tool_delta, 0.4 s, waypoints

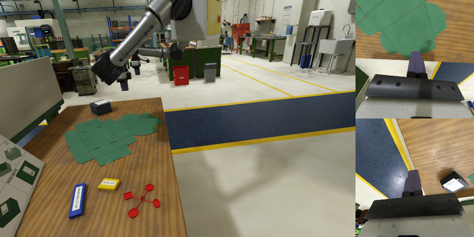R -343 302 1542, 0 100 0, 1 0 -100, 0. L -336 301 1103, 0 100 0, -2 0 100, 0. Base. Camera 1332, -2 43 90, 100 6 0

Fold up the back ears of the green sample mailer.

R501501500500500500500 L499500501500500500500 B508506624
